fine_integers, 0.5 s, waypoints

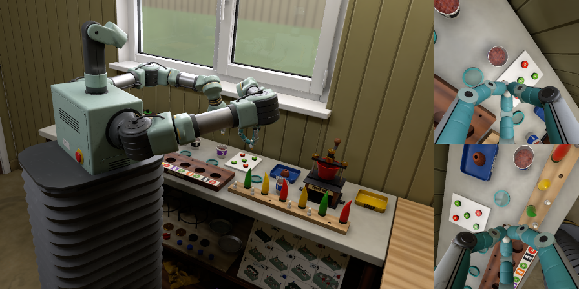R 604 -155 217, 27 2 -96, -95 -13 -27, 5, tips 0 -9 145, 8 4 146, -11 6 146. L 666 88 177, 40 4 -92, 91 11 40, 5, tips 0 10 145, 8 -5 145, -11 -6 146. Base. Camera -430 -1019 809, 63 65 -42, 74 -67 7
60397,-15496,21737,-21992,19311,-2829,461,0,-892,14550,788,424,14595,-1135,644,14574,66577,8789,17711,18756,21187,4332,497,0,1008,14499,797,-459,14530,-1058,-603,14586,0,0,0

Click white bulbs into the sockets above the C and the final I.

60364,-15320,21795,-21982,19312,-2835,1695,0,1099,13307,-1897,-815,12496,1573,-864,12398,66529,8948,17734,18758,21187,4335,1650,0,-980,13237,-1795,869,12529,1631,946,12492,-1922,9245,928
